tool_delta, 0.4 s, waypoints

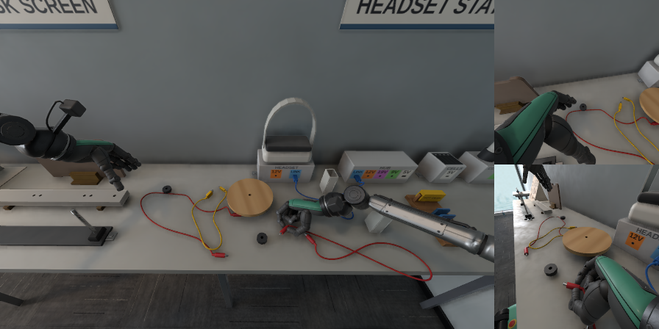R 113 516 289, -45 80 -39, -65 0 76, 0, tips 17 35 106, 18 57 108, 7 44 68, -10 40 61, -21 40 55. L -319 346 356, 49 87 -12, 18 -23 -96, 96, tips 15 12 123, 21 -106 124, 4 -106 125, -13 -107 122, -28 -104 102. Base. Head 0 35. Camera 522, 0 66 75, 100 0 0

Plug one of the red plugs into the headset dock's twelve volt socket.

R517500476500500500499t501502499i501497498m500501497r500502497l500501498 L500500500
